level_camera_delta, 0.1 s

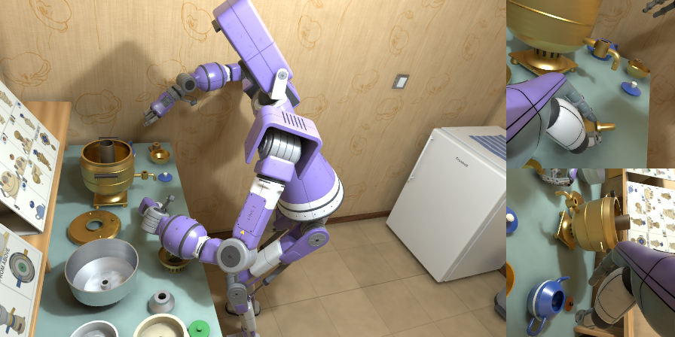R -321 709 1292, -63 76 13, -20 0 -98, 27, tips 15 18 124, 15 75 126, 7 44 74, -10 40 66. L -197 890 983, 36 63 69, 89 0 -47, 4, tips 15 -32 124, 18 -59 125, 7 -44 66, -10 -41 58. Base. Camera 909, 9 56 83, 99 -16 0

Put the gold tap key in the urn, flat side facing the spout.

R500500500500500500499t500500500i500500500m500500499r500500499 L499473500500500500496t503488497i499511496m500500497r500499498 B500500500
